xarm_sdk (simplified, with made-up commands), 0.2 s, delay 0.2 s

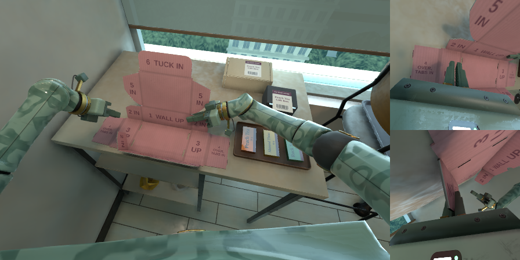R 537 -16 54, 14 91 -40, -91 27 30, 3. L 541 256 97, 37 -39 -84, -36 -90 26, 5. Base. Camera 113 -5 584, 57 -4 -82, -7 -100 0
right.set_servo_cartesian([537.4, -16.1, 54.4, 142.8, 60.0, -139.8])
right.set_gripper_position(20)
left.set_servo_cartesian([541.2, 256.0, 96.9, 162.9, -28.4, -13.3])
left.set_gripper_position(35)
base.move(0.0, 0.0, 0.0)

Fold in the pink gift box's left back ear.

right.set_servo_cartesian([537.5, -16.0, 53.3, 143.5, 60.1, -139.2])
right.set_gripper_position(0)
left.set_servo_cartesian([612.6, 269.0, 65.8, 156.3, -35.2, -20.6])
left.set_gripper_position(0)
base.move(0.0, -0.1, 0.0)
